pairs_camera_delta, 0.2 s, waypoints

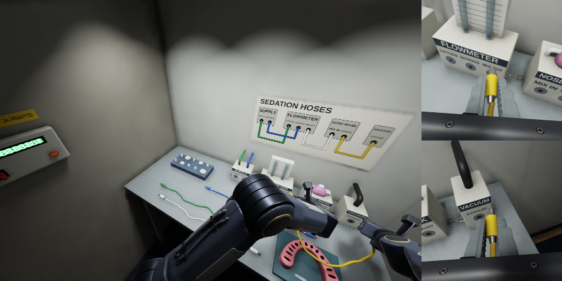R 618 329 529, 59 17 79, 70 38 -61, 14. L 380 260 655, 18 5 98, 98 12 -18, 14. Base. Camera 718, 0 -85 -53

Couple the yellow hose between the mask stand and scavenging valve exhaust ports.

R: position x=+20 y=+9 z=+1 rotation rx=+0.5 ry=-5.3 rz=-3.3 grip=-14 | L: position x=+51 y=+22 z=-11 rotation rx=+0.0 ry=+5.6 rz=+2.9 grip=-14 | base forward=+0 left=+0 turn_left=+0.0
